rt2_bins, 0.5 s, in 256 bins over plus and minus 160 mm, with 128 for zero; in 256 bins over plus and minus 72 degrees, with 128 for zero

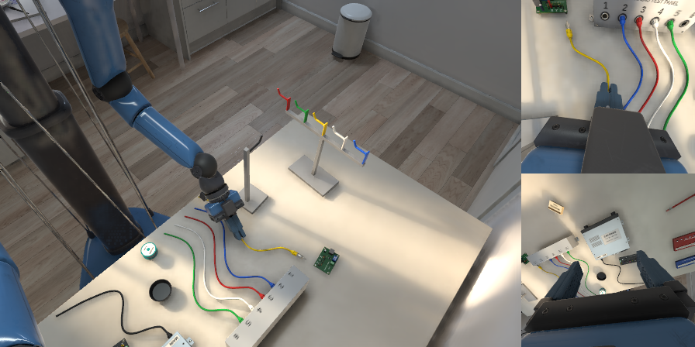R 649 -121 1140, 7 5 -100, -11 -99 -6, 94. L 438 270 846, 71 -3 -71, -5 -100 0, 4. Base. Camera 793 24 1733, -44 40 -81, 65 76 2

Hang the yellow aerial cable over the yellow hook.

0 128 128 128 128 128 128 0 142 134 221 129 125 153 255 128 128 128
